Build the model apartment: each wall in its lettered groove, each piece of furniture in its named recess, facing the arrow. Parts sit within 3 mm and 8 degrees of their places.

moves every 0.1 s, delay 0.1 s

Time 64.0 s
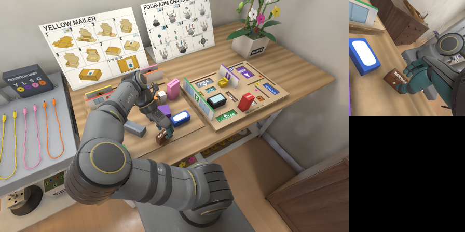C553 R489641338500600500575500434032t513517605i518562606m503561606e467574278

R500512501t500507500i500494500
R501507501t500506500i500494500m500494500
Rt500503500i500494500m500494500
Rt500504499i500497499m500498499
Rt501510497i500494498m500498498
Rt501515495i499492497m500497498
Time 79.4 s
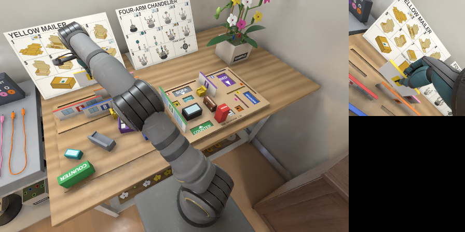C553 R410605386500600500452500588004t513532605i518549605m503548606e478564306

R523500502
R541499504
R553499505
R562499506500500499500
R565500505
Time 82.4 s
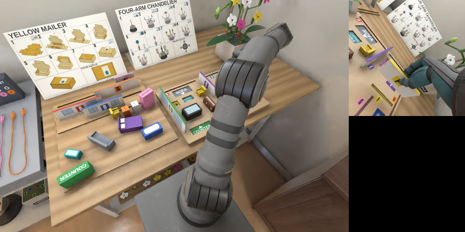C553 R563610399508599506447499585004t513532605i518549605m503548606e530554313

R520538502e510515514
R510533501
R504524500
R500512500
R499505500
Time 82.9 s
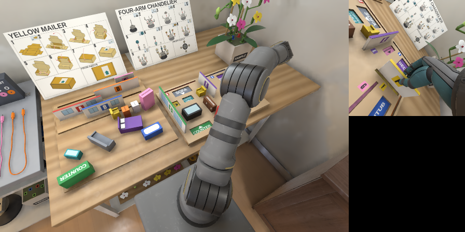C553 R573626399509599506447500585004t513532605i518549605m503548606e535561319

hold
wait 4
R498500500
hold
hold
hold
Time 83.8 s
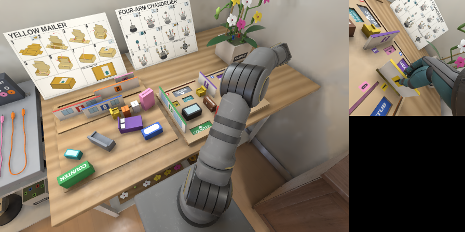C553 R572627399509599506447500585004t513532605i518549605m503548606e534561319

hold
R500500499500498501500
R500500499499496501500
R500500499499496501500
hold
hold
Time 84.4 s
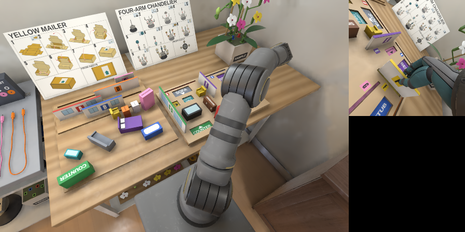C553 R572627399508600505444500583004t513532605i518549605m503548606e535562319

hold
R499500500
R499501500
R499503500
R499504500
R499505499
R498504499500500501500
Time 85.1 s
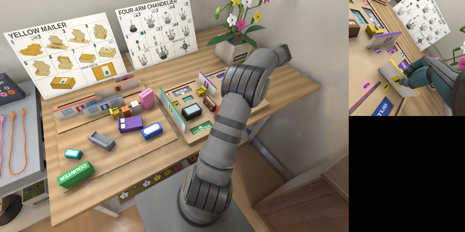C553 R572628399508600505444500583004t513532605i518549605m503548606e536562319

R499503500499500502500
R501503501498500503500
R502504501498500504500
R503505502498500504500
R502504502498500503500
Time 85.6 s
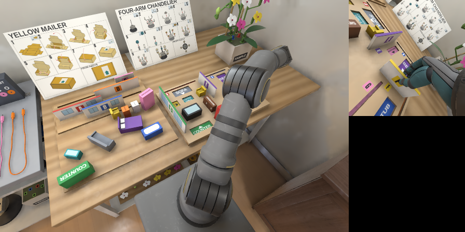C553 R572630399504600503444499583004t513532605i518549605m503548606e537563320

R501503501499500502500
R500501500
hold
hold
Rt499504499m501498499
R499499500t500501500i500499500m500499500
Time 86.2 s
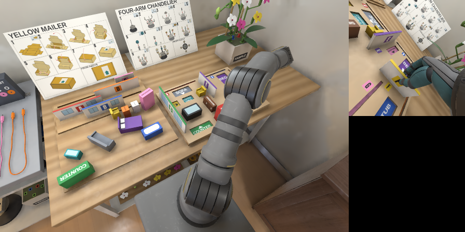C553 R572631399501600502444499583004t513532605i518549605m503548606e538565321

Rt500499500i500501500m500501500
Rt500499500i500502500
Rt500498500i500502500m500502500
Rt500498500i500503500m500503500
Rt500494500i500505500m500506500
Ri500503500m500504500
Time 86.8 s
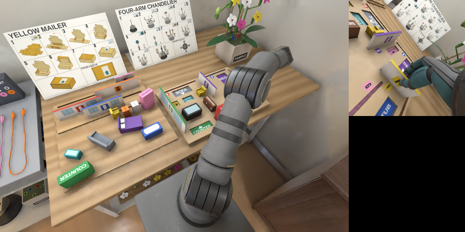C553 R572630399501600502444499583008t513529605i518551605m503549606e538565321

Rt500497499i500501500
hold
R500497500m500500499
R498490500
R493482497500499500500
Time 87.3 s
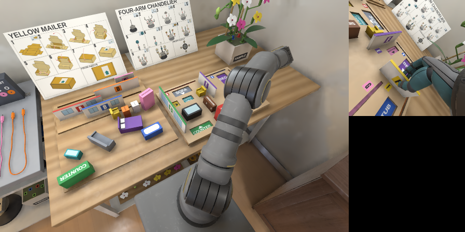C553 R572630399501600502444499583016t512525604i518554605m503554606e538565321

R479478490500497500500
R464480483500495500500t500496500i500504500m500505500
R451487477500491500500t500490500i500510500m500510500
R446494474499486500500t500485500i500515500m500515500
R446499474499482500500t500487500i500513500m500512500
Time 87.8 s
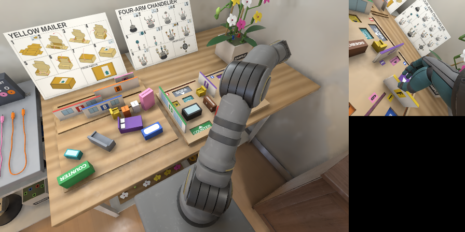C553 R562623394501600503440499580024t512521604i518558605m503558605e532557315

R449500475499479500500
R451500476499477501500i500503500
R453499477499477501500
R454500478499477500500
R454500478499478500500
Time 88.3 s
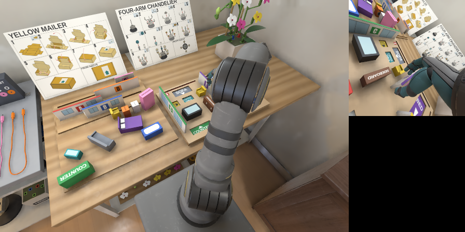C553 R541623384501600502420499560049t512509604i518570605m503570605e525549306

R454500478499478500500
R454499477499478501500
R454499477500477500500
R454500478500477500500
R454500478499478500500
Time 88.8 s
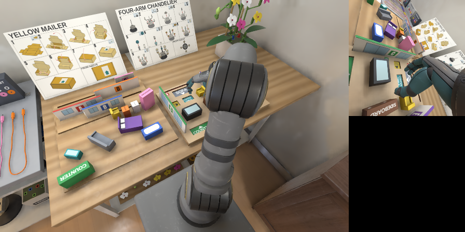C553 R519622372500600502403499526049t512509604i518570605m503570605e521546300

R454500478499478501500
R454500478499478500500
R454500478500478500500
R454500478499478500500
R454499478499478500500
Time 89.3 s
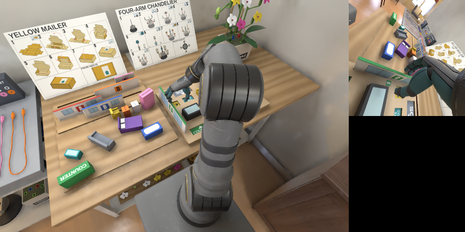C553 R498623362500600501400500492049t512509604i518570605m503570605e517544296

R454499478499477500500
R454500478500477500500
R455500478500478501500
R454500478499478501500
R454500478499478500500
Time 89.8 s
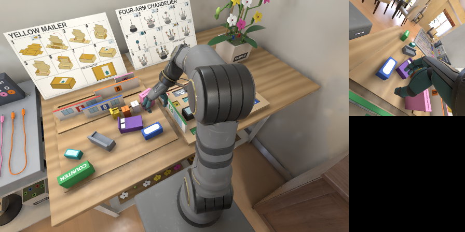C553 R477623352500600501409500458049t512509604i518570605m503570605e513544295

R454500478500478500500
R454500478500478500500
R454500478500478500500
R453500477500478500500
R451501476500478500500
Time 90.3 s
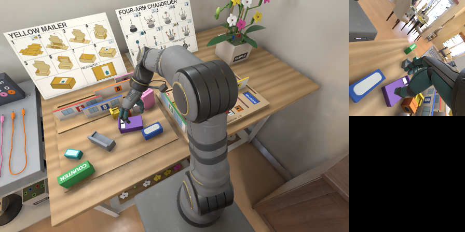C553 R457623342500600500429500430049t512509604i518570605m503570605e507546299

R448503475499480500500
R447507475499483500500e472514512
R450513476500488501500
R459517479500492501500
R473518487
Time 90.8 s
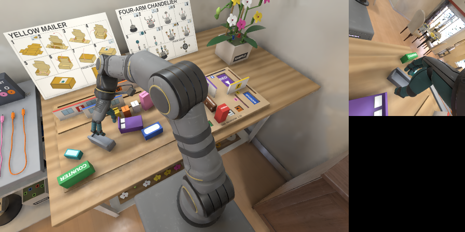C553 R434625331501600500452500412049t512509604i518570605m503570605e496551305

R487516494
R496510498
hold
R500500500
hold
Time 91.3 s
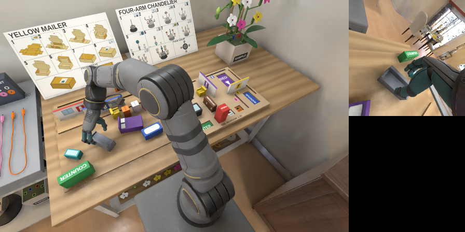C553 R427631327500600500455500411049t512509604i518570605m503570605e492555307

hold
hold
hold
R502500501
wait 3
R500507500
R500514499
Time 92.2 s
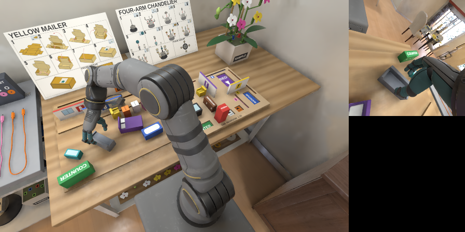C553 R427631327500600500455500411049t512509604i518570605m503570605e492554307

R500522499
R501524499t500504500i500497500m500497500
R501522500t500506500i500495500m500495500
R501516501
R500509501t500505500i500495500m500495500
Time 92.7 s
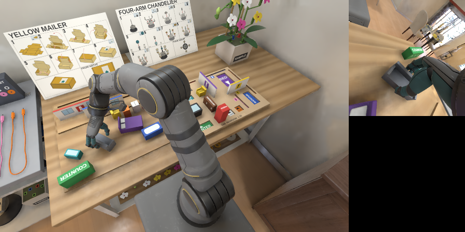C553 R427640327500600500455500411044t512511604i518568605m503568605e491557309

Rt500504500i500495500m500495500
R500500500t500499500i500495500m501500500
Rt500502500i500498500m501500500
Rt501509499i500496499m500498499
R501498501t501515497i499493498m500496499
R501489501
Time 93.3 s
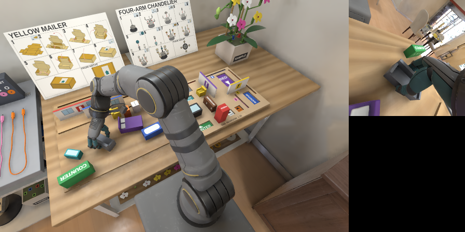C553 R427642327500600500455500411037t513515604i518563605m504564605e490558310

R502478502500501500500t501514497i499491498m500495499
R506464505500504500500t501513498i500490499
R511456509500508500500m500494499
R517455515500514501500
R522461519500518501500
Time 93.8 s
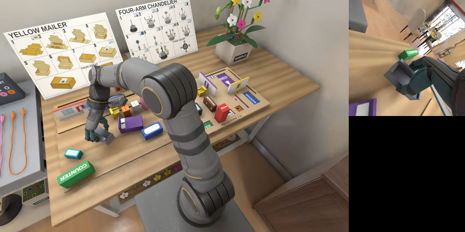C553 R428631328500600500451500413035t513515604i518563605m503564605e494554307

R526470523499521501500
R527478524499522501500
R528486525499523501500
R528490525500523501500
R528493525500522501500
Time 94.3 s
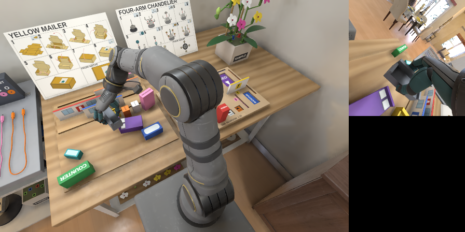C553 R440618339498600500424498435035t513515604i518563606m503563605e503547300

R528495525500522500500
R528497525500522501500
R529498526500522501500
R529499525500522501500
R529500525500522500500
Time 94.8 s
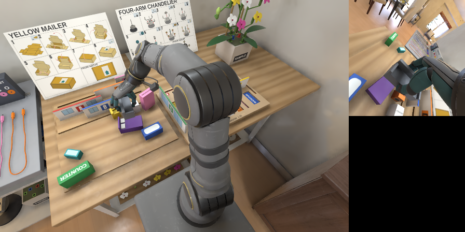C553 R453616350496600501407497464035t513515604i518563606m503563605e509545296

R529500525500523501500
R528499526500523501500
R529499526500523501500
R528500525501522500500t500514497m500496499
R529500525501522500500
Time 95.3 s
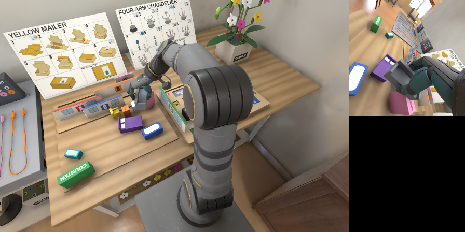C553 R465616361495600502400496499035t513515604i518563606m503563605e512544293

R528500525501522501500
R529500526501522501500
R528500526501522501500
R528499526501523500500
R528500525501523500500
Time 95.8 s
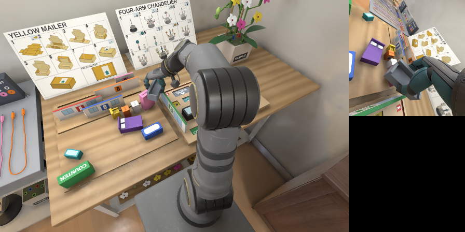C553 R478616373495600505406494532035t512515604i518563606m503563605e514543292

R528500525501523500500
R528502525501522501500
R528503525501522500500
R528505525501522500500
R528508525501522500500
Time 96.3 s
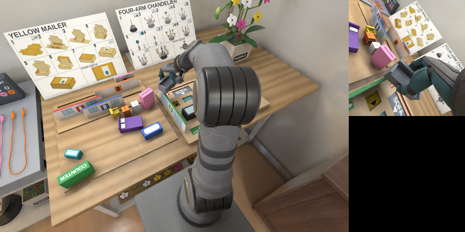C553 R491617384497600507423493563035t512515604i518563606m503563605e515543293

R528512526501522500500
R529520526501521500500
R527527525501519500500
R522534520501515500500
R515537514501510500500
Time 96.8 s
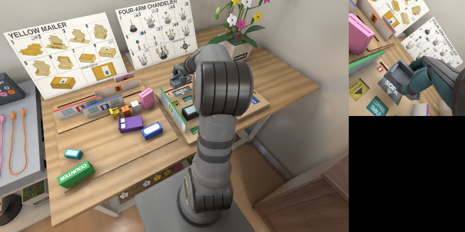C553 R502624394499600509444492583035t512515604i518563606m503563605e515546300

R508532507
R503524503
R501513501
hold
hold
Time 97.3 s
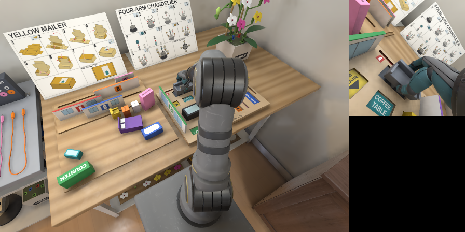C553 R506637398500600509452492587035t512515604i518563606m503563605e516549307

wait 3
R499499500
hold
hold
R500500500
hold
hold
R499500499500501500500
R497500497501501500500
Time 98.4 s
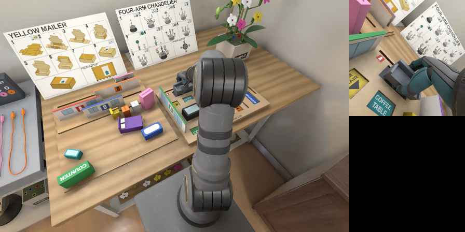C553 R506637398500600510452491587035t512515604i518563606m503563605e516549307

R496501496501501500500
R496501497501501500500
R498502499
R499502500
R500503500
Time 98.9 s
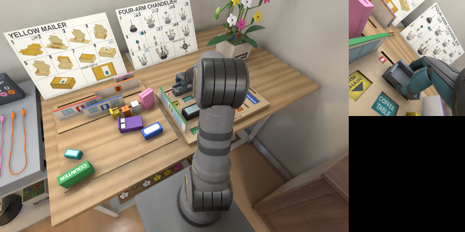C553 R504637396500599511453491588035t512515604i518563606m503563605e516548306

R500503499
R499502498t502514498
R499502498498500500500
R499503500496500500500
R500505502494500500500
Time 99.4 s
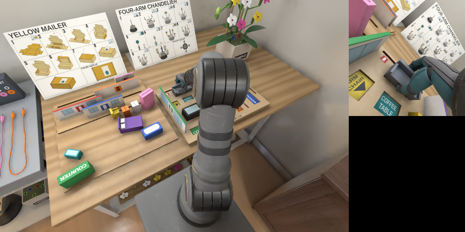C553 R504638396500599511453491588035t512515604i518563606m503563605e516549306

R500507503493500500500
R500505503494500500500
hold
hold
hold
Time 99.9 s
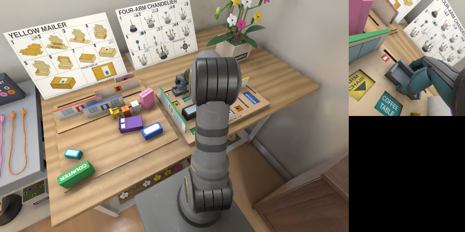C553 R504641397500600502453498588035t512515605i518563606m503564605e514550309

Rt501509499i500494499m500497500
R500500500t500502500i500499500m500499500
Rt500499500i500501500m500501500
Rt500499500i500502500m500502500
Rt500498500i500502500m500502500
Rt500498500i500502500m500503500
Rt500495500i500505500m500504500
Ri500504500
Rt501497500
R500497500t501499500
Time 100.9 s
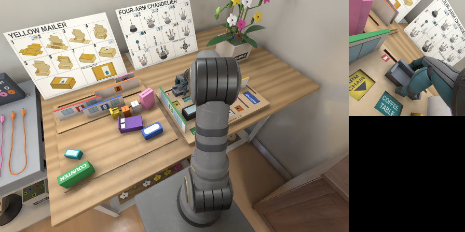C553 R504641396500600502453498588046t512510605i518569606m503569605e514550309

R500488500
R498476499500499500500
R494460498500496500500
R488452494499493500500t500504500i500497500m500496500
R479452489499491500500t500505500i500496500m500495500
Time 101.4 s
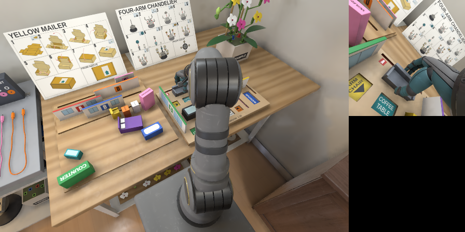C553 R503633396500600502452498588048t513509605i518569606m503569605e514549306

R470460484499490500500t500505500i500495500
R460471479499489500500t500504500i500498500m500499500
R452481476499488500500t500499500i500498500m500499500
R447491473499488500500t500501500
R445498472499488500500
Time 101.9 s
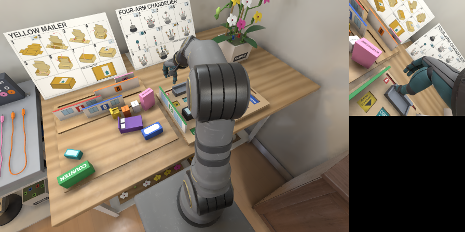C553 R490617389500600501439499579038t513514605i518565606m503565605e513544296

R447503473499489500500t500501500
R454506476499491500500
R467508483
R481509490500498500500
R491506496
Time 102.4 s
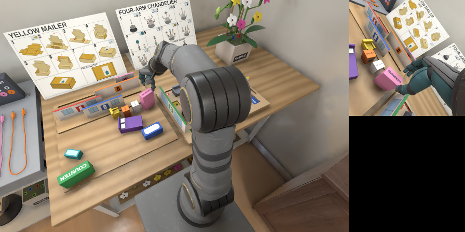C553 R468618377500600500428500569037t513514605i518564606m503564605e511543292

R497503499
hold
hold
hold
hold
R500506500
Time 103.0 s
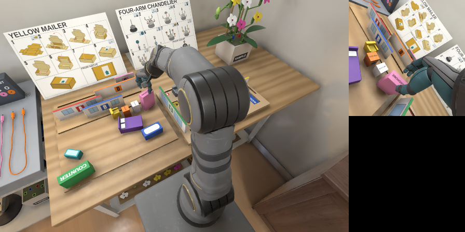C553 R466619376500600500427500569037t513514605i518564606m503564605e510543292

R500513499
R500520499
R500521500t500503500i500496500m500497500
R500519501t500505500i500494500m500495500
R500514501t500505500i500494500m500495500
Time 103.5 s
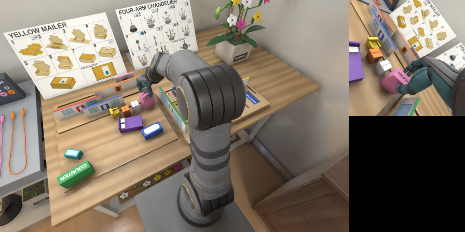C553 R466626376500600500427500569035t513515605i518562606m503563605e509544294

R500508500t500505500i500493500m500495500
Rt500505500i500493500m500495500
Rt500500499i500498500m500495500
Rt500503499i500496499m500499500
Rt501509498i499493498m500499499
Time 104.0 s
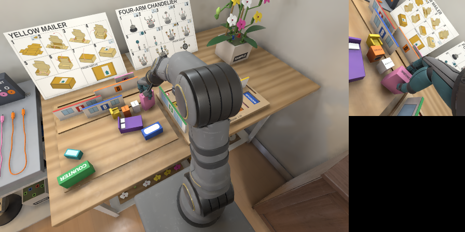C553 R466629376500600500427500569025t513519605i518556606m503557606e509544295

Rt501515497i499491497m500498498
Rt501516496i499490497m500496498
R501494501
R501483501
R503467502500503501500
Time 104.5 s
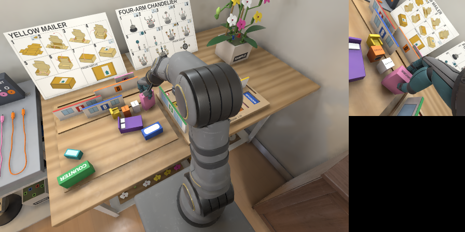C553 R466629376500600500427500569023t513520604i517556606m503557605e509544295

R507453504501508501500i500489497
R513448506501514500500
R519451509501519500500
R523459511501522500500
R527467513501523500500
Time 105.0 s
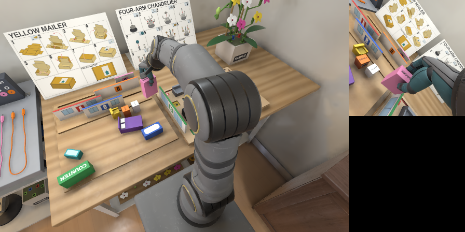C553 R471609378500600501440499580023t513520604i518556606m503557605e512542287

R530474514502523500500
R533480515502523500500
R535486517502524500500
R536490518501524499500
R537493518501524499500
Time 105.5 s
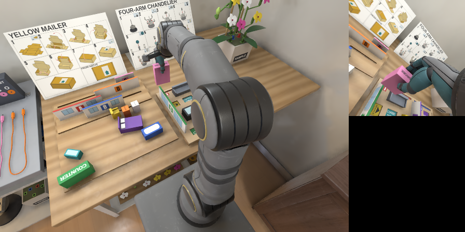C553 R484598385500600504473496596023t513520604i518556606m503557605e514541284

R537496518502523499500
R538498517502523499500
R538499518502523499500
R538499518501524499500
R537500518501524499500
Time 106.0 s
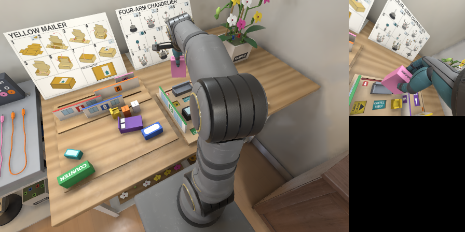C553 R501597392503600505508494600023t513520604i518556606m503557605e514542286

R537500518501524499500
R537500518501523498500
R538500518501523498500
R537500518501523498500
R537500518501524498500
